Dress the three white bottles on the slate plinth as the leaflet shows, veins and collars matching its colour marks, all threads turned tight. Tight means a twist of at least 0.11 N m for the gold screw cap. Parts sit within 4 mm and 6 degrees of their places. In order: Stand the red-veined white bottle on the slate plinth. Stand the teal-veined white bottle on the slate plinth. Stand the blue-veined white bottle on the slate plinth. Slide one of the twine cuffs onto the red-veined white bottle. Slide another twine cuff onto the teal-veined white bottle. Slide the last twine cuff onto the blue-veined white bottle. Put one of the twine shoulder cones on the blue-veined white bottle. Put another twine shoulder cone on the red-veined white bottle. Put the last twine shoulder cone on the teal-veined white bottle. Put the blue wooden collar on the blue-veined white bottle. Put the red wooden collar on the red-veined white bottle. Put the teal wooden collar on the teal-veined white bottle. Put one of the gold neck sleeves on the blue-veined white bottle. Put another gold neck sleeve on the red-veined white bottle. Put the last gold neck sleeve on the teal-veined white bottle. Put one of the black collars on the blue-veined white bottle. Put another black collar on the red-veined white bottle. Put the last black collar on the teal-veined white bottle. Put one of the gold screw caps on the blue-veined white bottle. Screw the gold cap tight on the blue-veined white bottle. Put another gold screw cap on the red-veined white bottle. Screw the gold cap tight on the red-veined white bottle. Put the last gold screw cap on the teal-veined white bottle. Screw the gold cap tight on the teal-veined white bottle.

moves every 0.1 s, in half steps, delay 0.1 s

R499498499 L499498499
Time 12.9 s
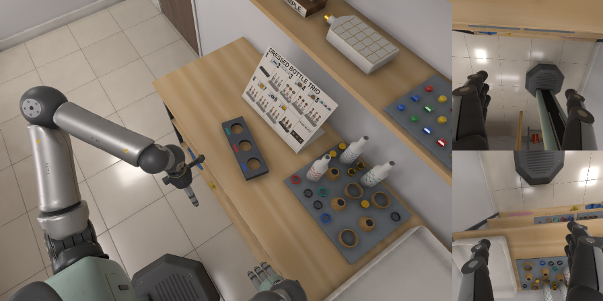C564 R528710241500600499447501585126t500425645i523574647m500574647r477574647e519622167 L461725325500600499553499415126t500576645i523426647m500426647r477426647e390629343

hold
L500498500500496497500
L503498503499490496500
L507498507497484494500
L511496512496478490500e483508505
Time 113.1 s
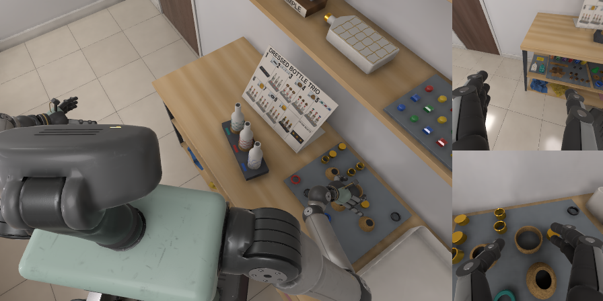C564 R624768334577558529538495408078t500451645i523547646m500547646r477601631e574691242 L336746417555557562572506431126t500576645i523426646m500427647r477426647e334672316

R522536504490502495500
R522544504
R515544502497500500500t500501500i500498500m500498500r500502498
R510536502t500504500i500495500m500495500
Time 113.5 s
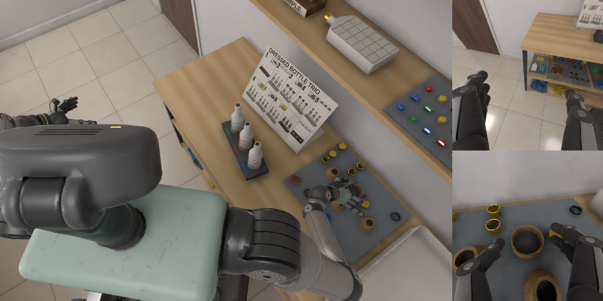C564 R628776335578557525537490408078t500451645i523547646m500547646r477601631e572695247 L336746417555557561572506431126t500576645i523426646m500427647r477426647e334672316

R508526500e493510519
R504514499t500504500i500495500m500495500r500502498e499504511
R501504499t500503500i500495500m500495500e500502506
Re500500503
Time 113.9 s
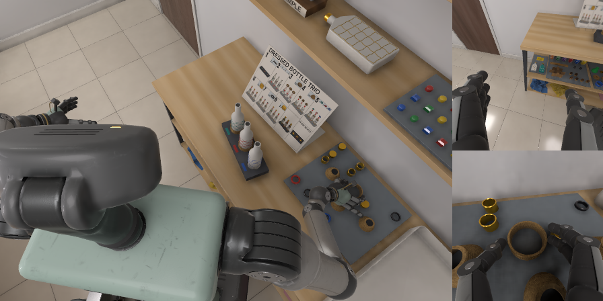C564 R629781335578557525537490408069t500455645i523542646m500542646r477600631e570697250 L336746417555557562572506431126t500576645i523426646m500427647r477426647e334672316

Rt500504500
Rt500505500
Rt500502500i500498500m500498500
Rt500506500i500495500m500494500r500500499
Rt500511499i500491499m500489499r500497502
Rt500513498i500491499m500488499r500494505
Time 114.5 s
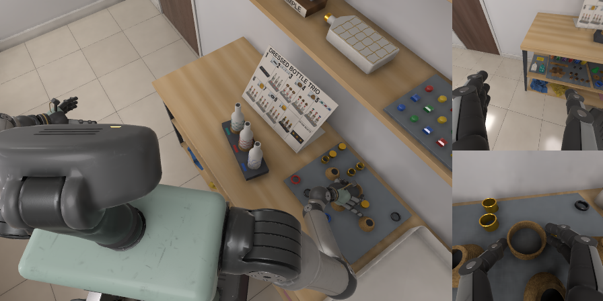C564 R629781335578558525537490408065t500457645i523537646m500540646r477600632e570697250 L336746417555557562572506431126t500576645i523426646m500427647r477426647e334671316

Rt500513498i500491499m500487498r500494504
Rt500510499i500496500m500489499r500496503
Rt500506499i500500501m500491499r500497502
Rt500503500i500503501m500492500r500495503
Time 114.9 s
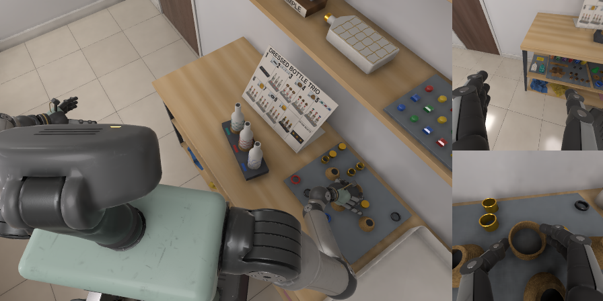C564 R629781335578558525537490408060t500461645i523527646m500539647r477591638e570697250 L336746417555557562572506431126t500576645i523426646m500427647r477426647e334671316

R500496497t500501500i500504501m500494500r500499500
R500474497t500501500i500504500r500502499
R499450499501498499500t500501500m500496500r500502498
R490434504500492500500t500501500i500503500r500503497e531468469
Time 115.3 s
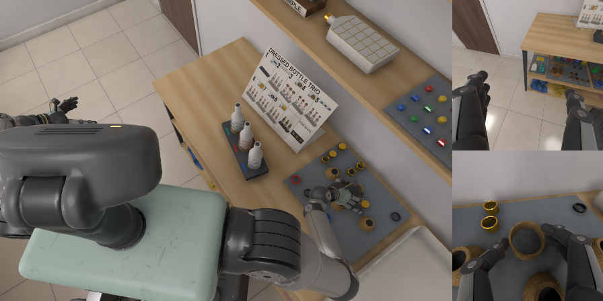C564 R629777335578557525538490408060t500460645i523531646m500538647r477591639e571696249 L336746417555557562572506431126t500576645i523426646m500427647r477426647e334671316

R475430509500484500500t500501500r500504497e539458465
R454424520500478500500t500501500r500506496e536456471
R432424529500478500500t500501500r500506496e529464482
R420424534500480500500t500501500r500504497e526472499
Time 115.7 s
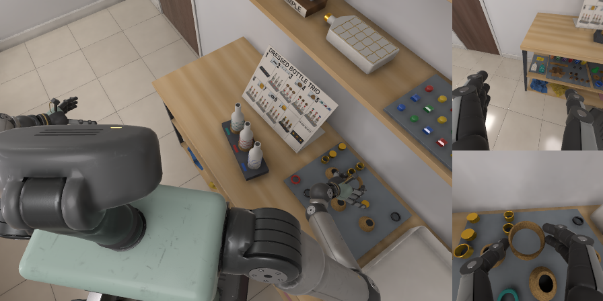C564 R621761339574557535549490413060t500460645i523533646m500537647r477595635e578688242 L336746417555557562572506431126t500576645i523426646m500427647r477426647e334672316

R416428535499482501500r500503497e521482511
R414430536500482500500t500501500m500498500r500503498e514492522
R415436533500484500500i500501500e508502530
R412436533500484500500r500502499e499516541
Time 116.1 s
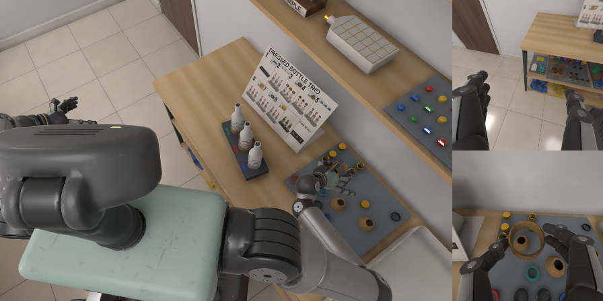C564 R602745347568557545561489421061t500459645i523534646m500537647r477599632e583683243 L336746417555557562572506431126t500576645i523426646m500427647r477426647e334672316

R410438535500484500500r500501499e482534549
R406440536501484501500r500501499e441570539
R402440537501482501500e394598528
R406446533500482500500e355606517
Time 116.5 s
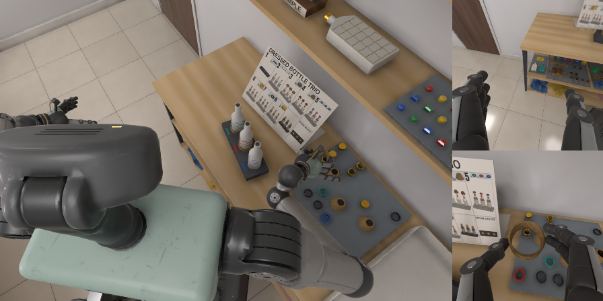C564 R582731356562558554570490430061t500459645i523534646m500538647r477599632e578691252 L336746417555557562572506431126t500576645i523426646m500427647r477426647e334672316

R406446533501482499500e326598518
R408450529501482499500t500501500e326576524
R404450527500480497500e320552527
R399456525500478497500e322528517
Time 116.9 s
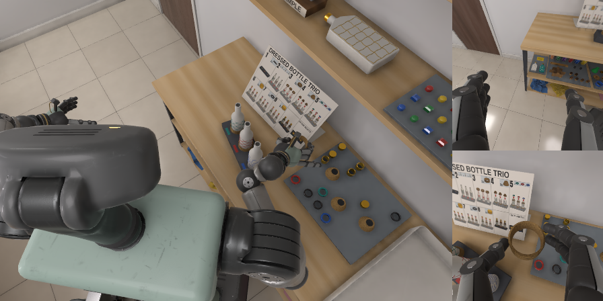C564 R561719362554558562579490440061t500459645i523534646m500538647r477599632e543712256 L336746417555557562572506431126t500576645i523426646m500427647r477426647e334672316

R395462521501474499500e330508499
R399476510503468500500e369494470
R409492501503464500500e445490447
R435512491501462499500e547490423
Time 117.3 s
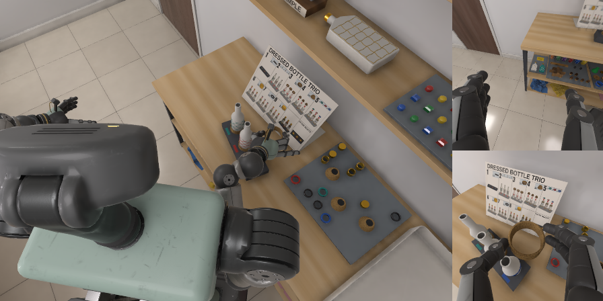C564 R538713367540557571590490458061t500459645i523534646m500538647r477599632e508714255 L336746418555557562572506431126t500576645i523426646m500427647r477426647e334672316

R460530482500460500500e631484404
R484540482500466503500e651476416
R496538487500476503500e628472442
R499524493500486500500e578478470
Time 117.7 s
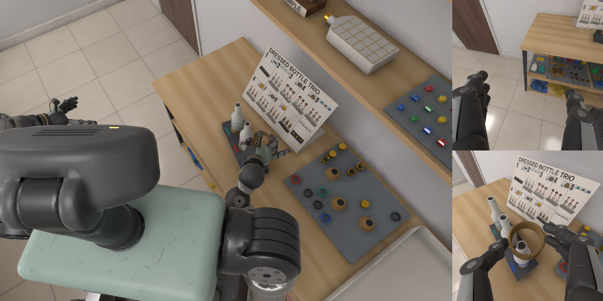C564 R530719364521557579598489482061t500459645i523534646m500538647r477599632e526711238 L336746417555557562572506431126t500576645i523426646m500427647r477426647e334672316

R496508496500494500500e535488491
R497502497
hold
hold
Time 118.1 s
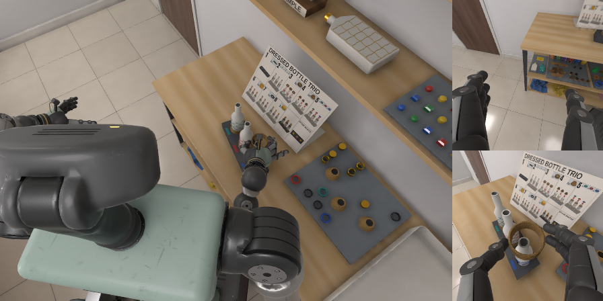C564 R528721364517557580598489486061t500459645i523534646m500538647r477599632e536708234 L336746417555557561572506431126t500576645i523426646m500427647r477426647e334672316

R503510497501500499500
R499524501504500496500
R494544503506500495500
R493564504504500496500
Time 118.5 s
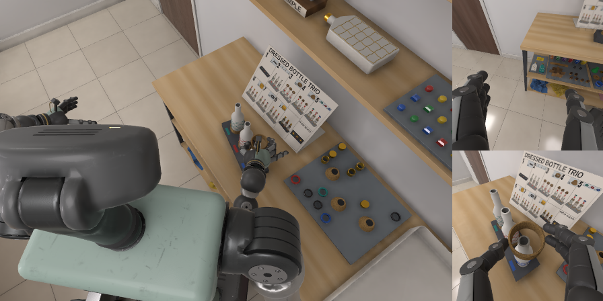C564 R528725365518555581598488486061t500459645i523534646m500538647r477599632e536708233 L336746417555557562572506431126t500576645i523426646m500427647r477426647e334672316

R496572501503500497500
R501570499
R503560497
R503550497
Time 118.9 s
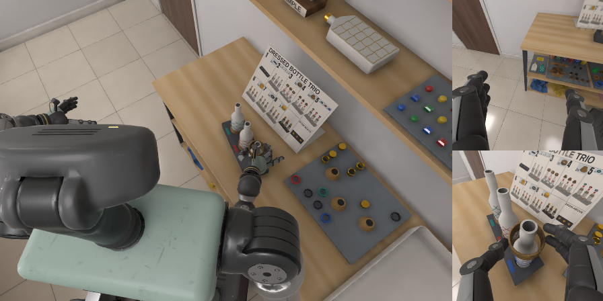C564 R527740365519554582598486486061t500459645i523534646m500538647r477599632e536707232 L336746417555557562572506431126t500576645i523426646m500427647r477426647e334672316

R503550497
R503550497e504502507
R503562497e501504510
R503570497500500497500e495506512
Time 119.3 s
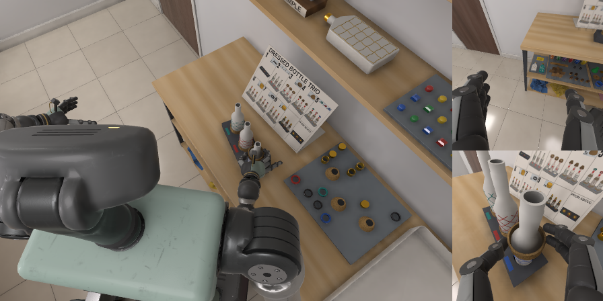C564 R527752365519554582598487486062t500458645i523534646m500538647r477599632e537707232 L336746417555557562572506431126t500576645i523426646m500427647r477426647e334672316

R503570497e492508515
R501562499500500500500t500504500i500497500m500496499e492508515
R501546499t500508499i500494499m500493499r500500499e495506512
R503530497t500511499i500492499m500491499r500496503
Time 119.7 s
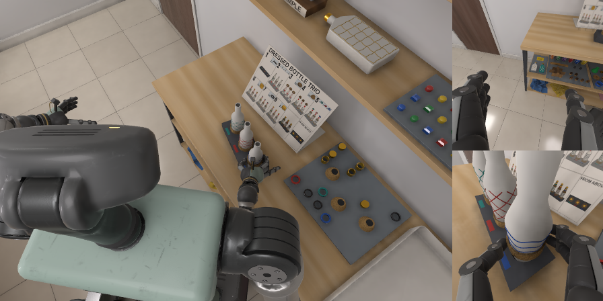C564 R527766365519553582598486486063t500457645i523536647m500538647r477599632e536709235 L336746417555557562572506431126t500576645i523426646m500427647r477426647e334672316

R503516497m500492499r500494505
Rt500509499i500494499r500495504
Rt500508499i500495499m500493499r500497502
Rt500507499i500496500m500494499
R500500497r500500499
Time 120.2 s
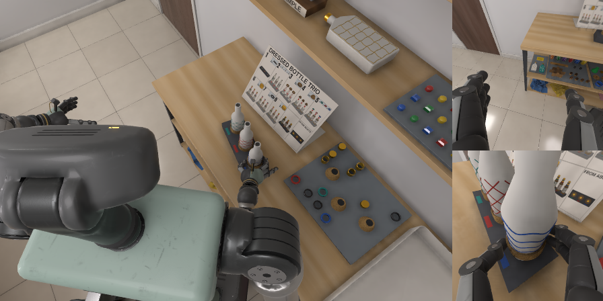C564 R527769365519553582598487486063t500457645i523535646m500538647r477591639e535709236 L336746417555557562572506431126t500576645i523426646m500427647r477426647e334672316

R497506497r500500499
R495516497t500506500i500497500m500495500r500499500
R496516498t500502500i500498500m500497500r500500501
R499512499t500499500i500500499m500499500r500499501
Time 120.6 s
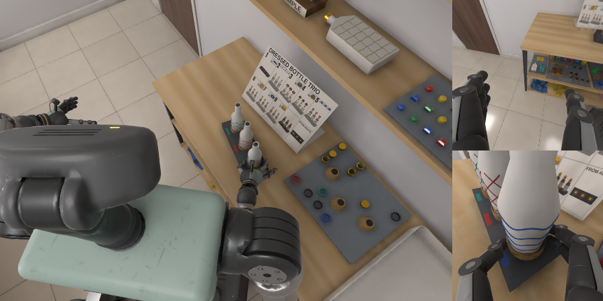C564 R526772365519554582598486486063t500458645i523535647m500539647r477590639e534709236 L336746417555557562572506431126t500576645i523426646m500427647r477426647e334672316

Ri500501500m500499500r500500501
Rt500498500m500501500
Ri500501500
Rt500497500i500502500m500502500
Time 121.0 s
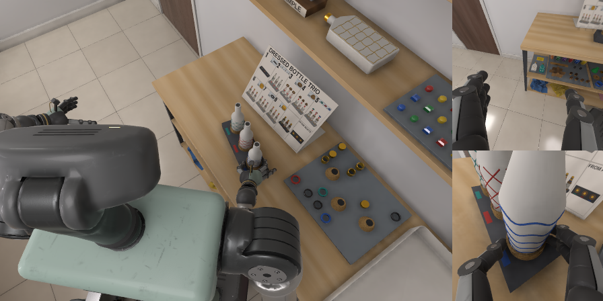C564 R526773365519554582598486486066t500456645i523537647m500540647r477590639e534710236 L336746417555557562572506431126t500576645i523426646m500427647r477426647e334672316

Rt500494500i500508500m500507500r500503498
Rt500492500i500512500m500509500r500506495
Rt500495500i500510500r500509493
Rt500498500r500508494
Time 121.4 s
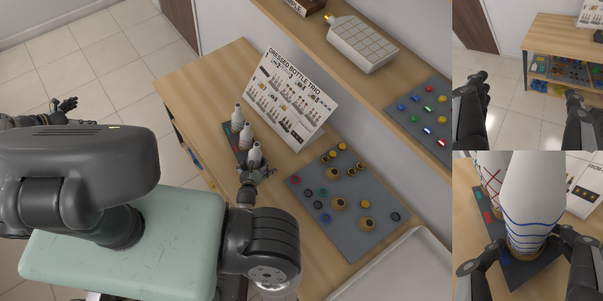C564 R526773365519554582598486486078t500450645i523545647m500546647r477593637e534710236 L336746417555557562572506431126t500576645i523426646m500427647r477426647e334672316

R501498489r500508493
R496494466r500506495
R492488440
R490484420r500502498
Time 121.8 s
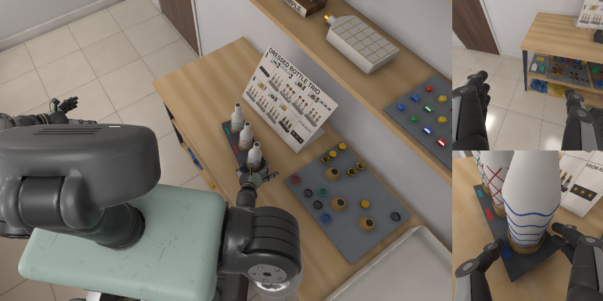C564 R525772361519554582598486486081t500450645i523548647m500549647r477601631e534709234 L336746418555557561572506431126t500576645i523426646m500427647r477426647e334672316

R494482412r500501499e511464434
R507474421e522462440
R529466431r500503497
R560452444r500503497
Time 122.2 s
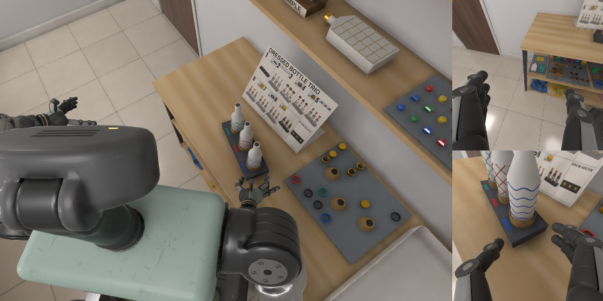C564 R526767343519554582598486486081t500450645i523548647m500549647r477601631e537701220 L336746417555557562572506431126t500576645i523426646m500427647r477426647e334672316

R583442452
R594438467
R595440477
R590444481e586428488
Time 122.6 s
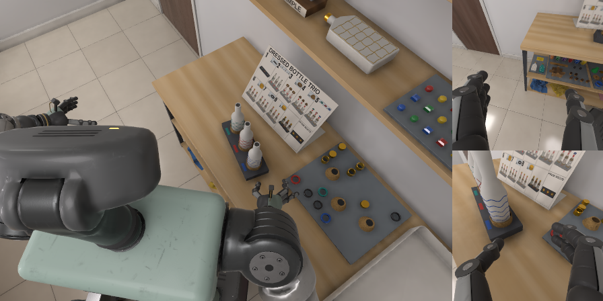C564 R544754334519554582598486486081t500450645i523548647m500549647r477601631e552688210 L336746417555557561572506431126t500576645i523426646m500427647r477426647e334672316

R575454482
R550466484
R532478488
R515490492
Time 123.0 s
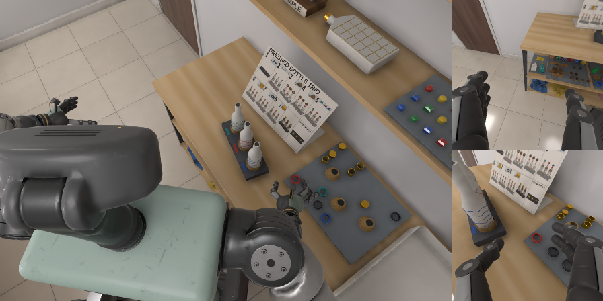C564 R558746331519554582598486487081t500450645i523548647m500549647r477601631e567673208 L336746417555557561572506431126t500576645i523426646m500427647r477426647e334672316

hold
hold
hold
hold
R502500496
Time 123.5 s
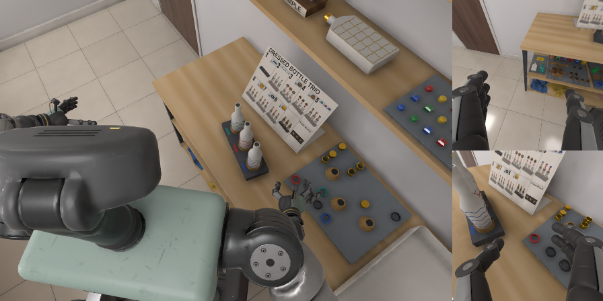C564 R559745331519554582598486486081t500450645i523548647m500549647r477601631e569672207 L336746417555557562572506431126t500576645i523426646m500427647r477426647e334672316

R503500495
hold
hold
hold
B502501508
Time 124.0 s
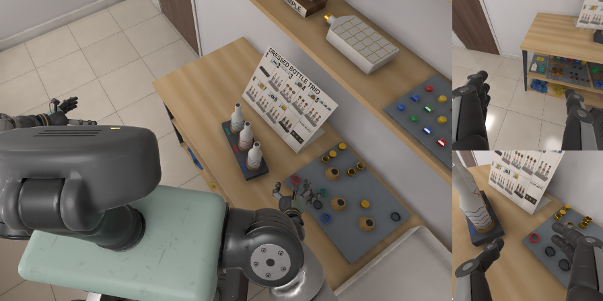C564 R559745330519554582598486486081t500450645i523548647m500549647r477601631e569671207 L336746417555557562572506431126t500576645i523426646m500427647r477426647e334672316

B506502523
B510503535
B510503535
B506502524
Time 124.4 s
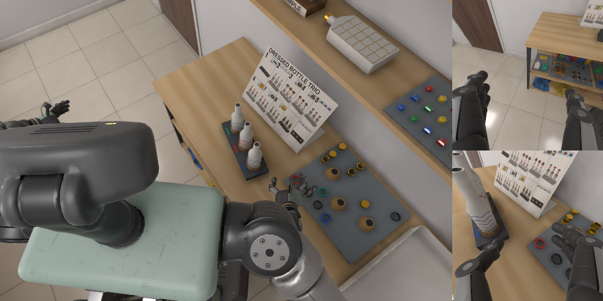C564 R554745338514553583599486492081t500450645i523548647m500549647r477601631e571671216 L326746412551557565576506435126t500576645i523426646m500427647r477426647e331672311

hold
hold
hold
hold
